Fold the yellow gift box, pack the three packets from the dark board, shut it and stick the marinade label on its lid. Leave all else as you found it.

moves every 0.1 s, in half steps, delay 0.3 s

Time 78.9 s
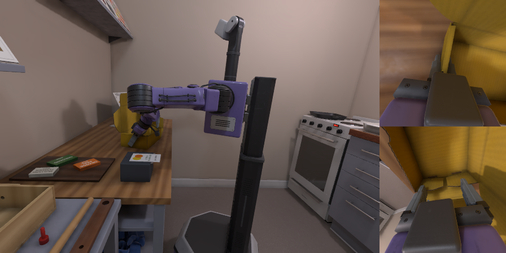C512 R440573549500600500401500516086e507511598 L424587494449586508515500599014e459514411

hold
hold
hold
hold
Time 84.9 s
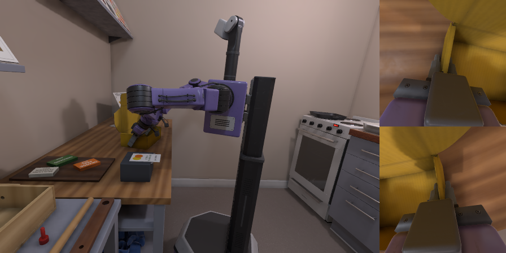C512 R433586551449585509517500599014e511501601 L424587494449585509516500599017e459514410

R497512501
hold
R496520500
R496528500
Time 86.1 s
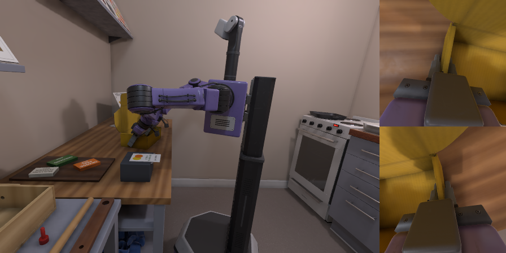C512 R433587551449585510518499598014e510501600 L424587494449585508516500599017e459514410

L495504502500500500500
hold
L493504501500500500500
hold
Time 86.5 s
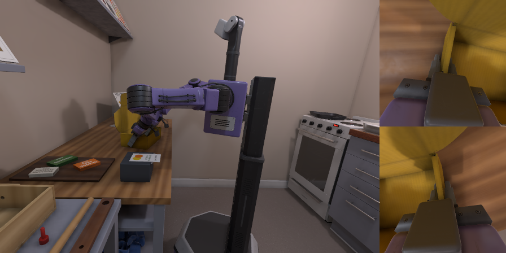C512 R433587551449586509517500599014e510501600 L424587494449586508516500599017e459514410

L495504502500500500500
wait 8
R496536500498498504520 L495504502500500500540
L495498502500500500540
R496536500500498504500 L493462501500500504540
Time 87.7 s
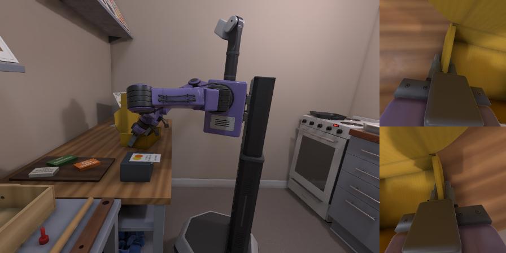C512 R433587551449586509517499599014e510501600 L424587494450586508516500599017e459514410

L493420501500502504522
L492384498e509448476
R494526504 L494378489499500497500e514448471
R494490504 L496406452498500486500e527462442
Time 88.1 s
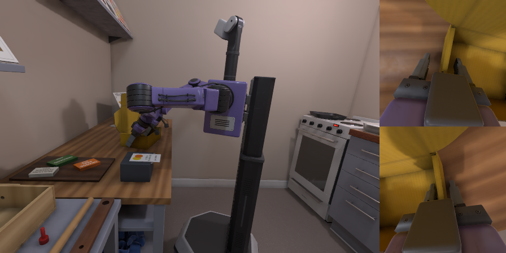C512 R433588551451587508516501599034e510501601 L424581494448585508516500599075e459511409

R494448504 L500440411496500476500e542474420
R492406503 L504472378496500467500e557488401
R497380501 L507484362495498464500e563498404
R513382510500496496500 L502494359497488463500e562506414
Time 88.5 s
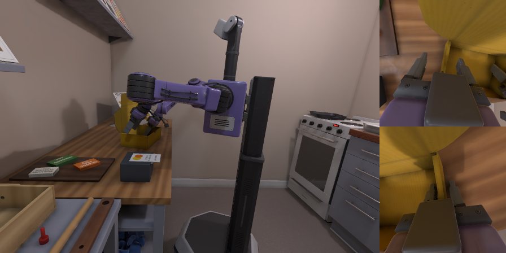C512 R432586551450587508516500599034e511500601 L424564487453588508516500599075e463504400

R520394527500494482500 L488498366499474464500e554506432
R534422551498490466500 L472504385501458470500e535506459
R545444565496488456500 L461506404502448477500e523502475
R554458574495484449500 L455506422504442482500e509502491
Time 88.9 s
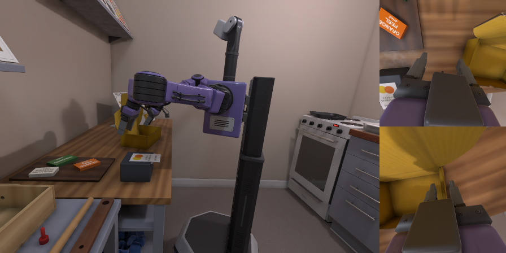C512 R434566553451587508515499599034e517491604 L424562463472596504510498599075e474504385

R557462575494484446500 L453506430505440485500
R557460575494484446500 L453504436506438487500
R555464570495484449500e511494505 L453506436504438486500
R541474550495488463500 L452504438504438486500
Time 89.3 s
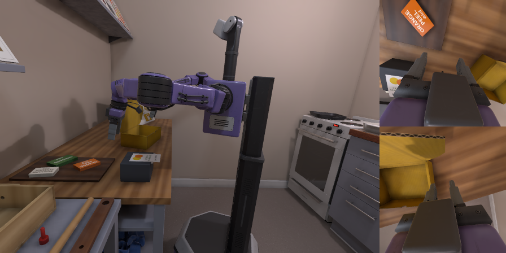C512 R442557565476597503506498600034e524487608 L417563448484599500477496597075e477504382

L452504438506438487500
L454508439505438489500
L455516441505440489500
L461544451504450491500e484516515
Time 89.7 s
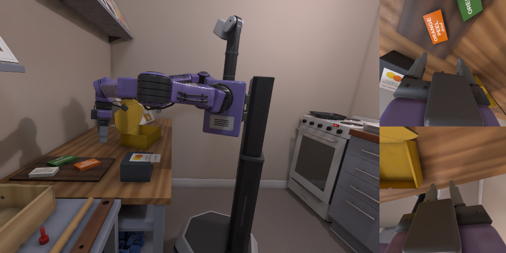C512 R449552575499600500499500600034e526487609 L408563437493600499443497582075e476503383

R500500500 L469570461503462493500
L482564476502478496500
hold
hold
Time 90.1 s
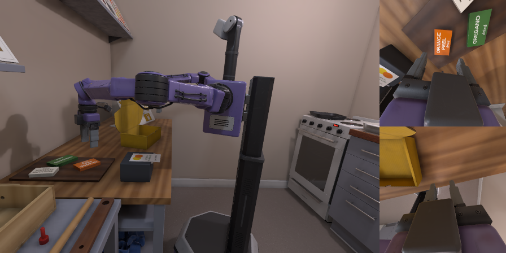C512 R450552575500600500499500600034e526487609 L401570428499600500420499560075e473505386

hold
hold
hold
hold
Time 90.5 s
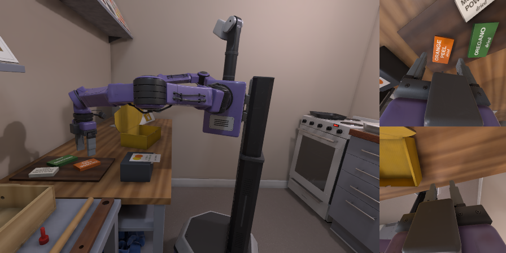C512 R450552575500600500499500600034e526487609 L400574427500600501417500556075e473506386

R503498499
R505496498 L502500501
hold
L502500501
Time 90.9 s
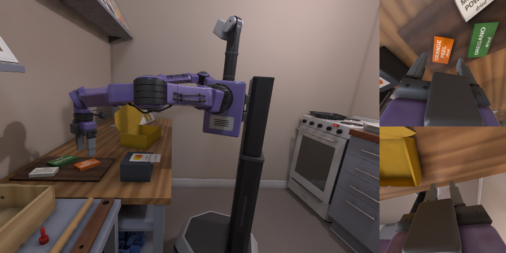C512 R450552575500600500499500600034e526487609 L400574427500600501417500556075e473507386

hold
hold
L501534498500496500500e500518500
L503566495500494500500e497530501
L503584495498494499500
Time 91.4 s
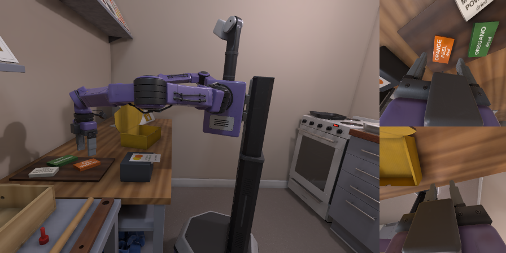C512 R450552575500600500499500600034e526486609 L400574427500600500417500556075e473506386

L502572496500496500500
L501546498
hold
hold
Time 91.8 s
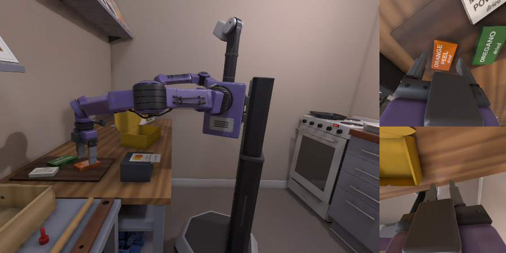C512 R450552575500600500499500600034e526487609 L400586426500600500416500554075e472511387

hold
hold
L500500500500500500472
hold
hold
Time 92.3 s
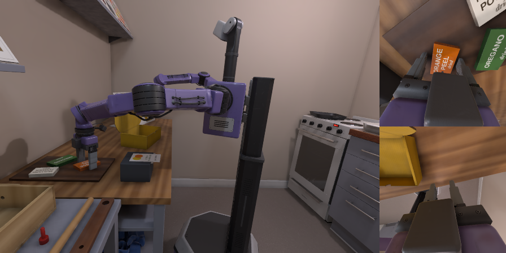C512 R450552575500600500499500600034e526487609 L401588426500600500415500553075e472512387

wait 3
L500492500
L503456504500502500500
L507416508500508500500
L518404524500526500500
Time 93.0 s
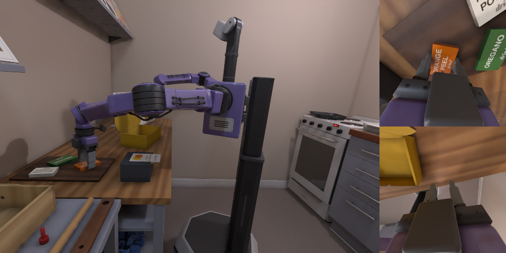C512 R450552575500600500499500600034e526487609 L401588426500600500415500553052e472512387

L531418543498542499500
L538446555499556497500e503488499
L541466559499560497500e499494502
L543478560501562498500e500502500
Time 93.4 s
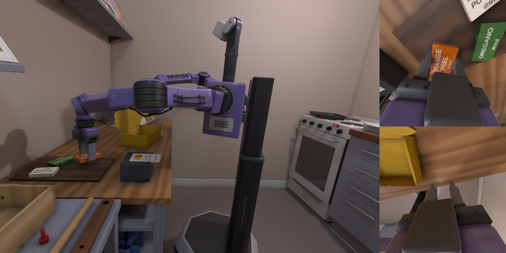C512 R450552575500600500499500600034e526487609 L402576428499600501420499560052e474507385

L542480562500560500500
L543480560500560500500
L542480562500560500500
L542480562501562498500
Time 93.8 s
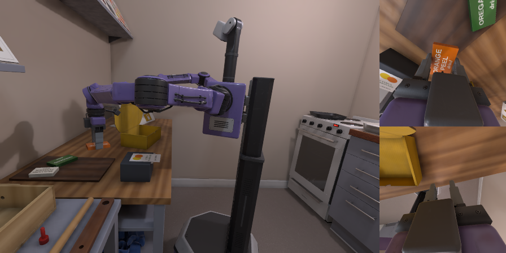C512 R450552575500600500499500600034e526487609 L409570438500600500447500585052e474506385

L543482564501562498500
L544482571501560498500e484496521
L545482583500556500500e477496531
L541486601500546500500e466492548
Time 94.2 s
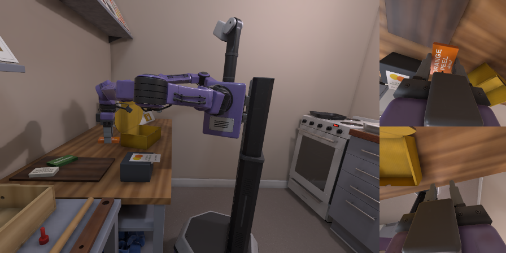C512 R450552575500600500499500600034e526487609 L417566449500600500481500598052e472505387

L535490618500532500500e457486568
L528494628e451488585
L524498633500506500500e453488595
L521500634e458488604
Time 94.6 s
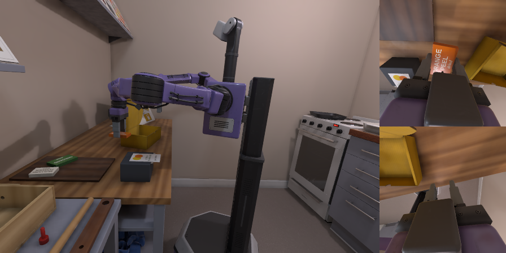C512 R450552574500600500499500600034e526487609 L424563464500600500513500599052e467503395

L521500634e464488609
L520498633502500501500e471492614
L520498633e479494616
L519498635e487500618
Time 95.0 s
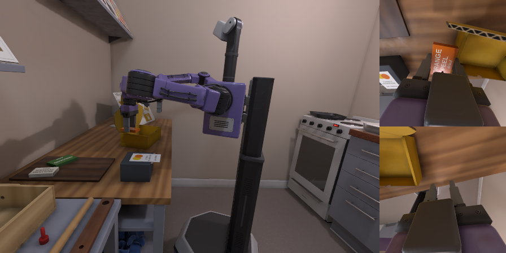C512 R450552575500600500499500600034e526487609 L428563487501600499518501598052e459501413

L519500635e495506619
L520504633e503508625
L520514627e511514622
L515550595e511528594
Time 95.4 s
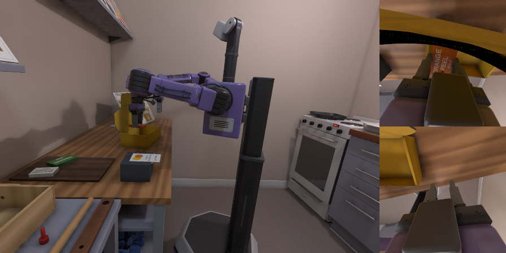C512 R450552575500600500499500600034e526487609 L432563510501600499518501598052e456501434

L508588559e507548561
L502618525e503562528
L497624505e499566515
L498602499e501558507
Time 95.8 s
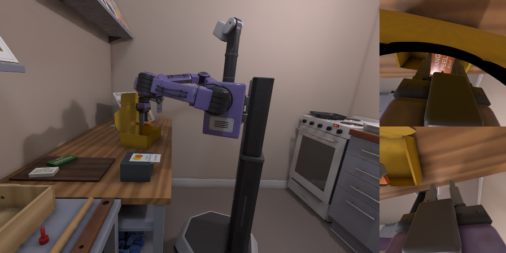C512 R450552575500600500499500600034e526487609 L435568531501600499518501598052e458505452

L497572496
L498538499
hold
hold
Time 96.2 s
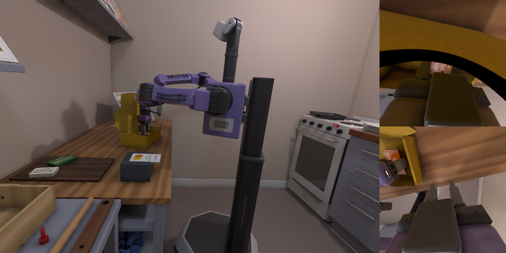C512 R450552575500600500499500600034e526487609 L435587533501600500518500598052e458515454

hold
hold
hold
L500500500500500500526
